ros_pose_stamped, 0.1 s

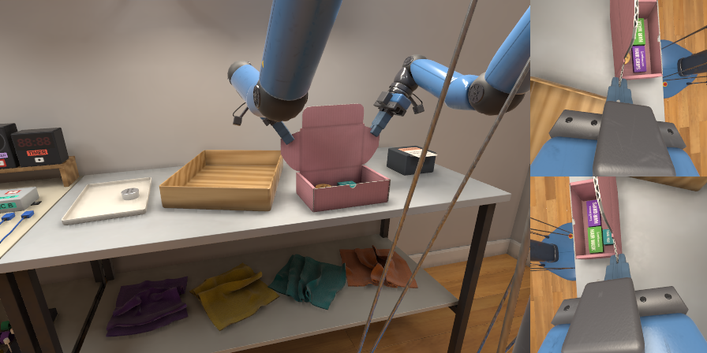R 582 -153 918, -5 57 -82, 100 8 0, 2. L 589 125 916, -14 -56 -82, -97 24 0, 2. Base. Camera -271 395 1121, 92 -21 -34, -23 -97 -3
right_pose: {position: {x: 0.5820, y: -0.1533, z: 0.9176}, orientation: {x: -0.648, y: -0.700, z: -0.203, w: 0.221}}
right_gripper: {position: 0.0022}
left_pose: {position: {x: 0.5891, y: 0.1250, z: 0.9164}, orientation: {x: 0.586, y: -0.753, z: 0.185, w: 0.237}}
left_gripper: {position: 0.0022}
base: {forward: 0.0000, left: 0.0000, turn_left: 0.000}

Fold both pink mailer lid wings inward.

right_pose: {position: {x: 0.5786, y: -0.1524, z: 0.9171}, orientation: {x: -0.672, y: -0.677, z: -0.214, w: 0.210}}
right_gripper: {position: 0.0030}
left_pose: {position: {x: 0.5859, y: 0.1247, z: 0.9159}, orientation: {x: 0.616, y: -0.729, z: 0.198, w: 0.226}}
left_gripper: {position: 0.0030}
base: {forward: 0.0001, left: 0.0001, turn_left: 0.000}
